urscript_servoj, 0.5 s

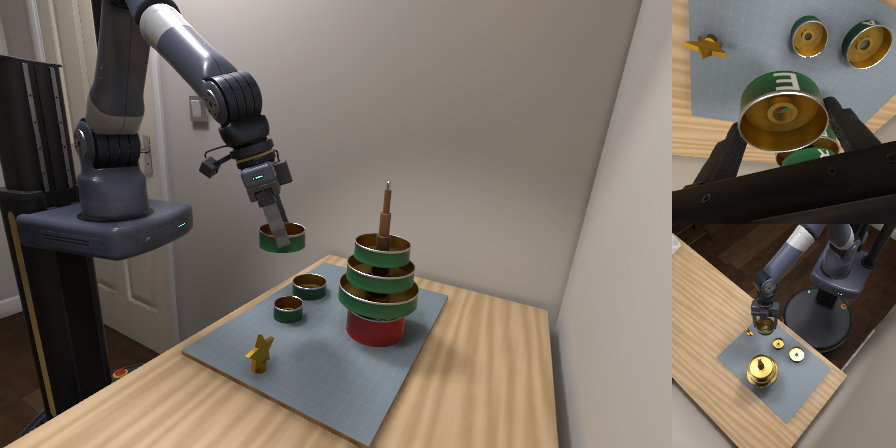R joints 23 38 83 20 46 -56, 565 -158 992, 32 13 -94, -36 93 0, 78. Torso joints 542. Camera 780 -694 1177, -21 94 -28, 97 24 6
servoj([0.4050, 0.6634, 1.4533, 0.3426, 0.8034, -0.9846])
rq_move(74)
set_torso([0.542])

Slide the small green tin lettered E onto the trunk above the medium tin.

servoj([0.2703, 0.6746, 1.0755, 0.1788, 1.0807, -0.5131])
rq_move(97)
